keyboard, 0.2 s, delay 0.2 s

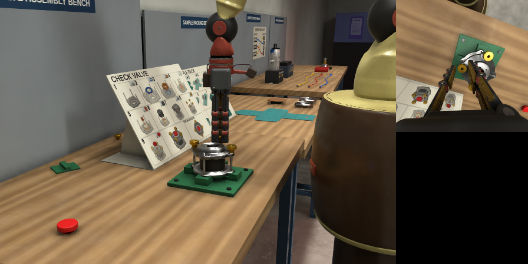R 59 274 1010, 0 100 0, -7 0 -100, 34. Base. Camera 390, 0 26 97, 100 0 0

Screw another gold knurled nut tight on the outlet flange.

> q24
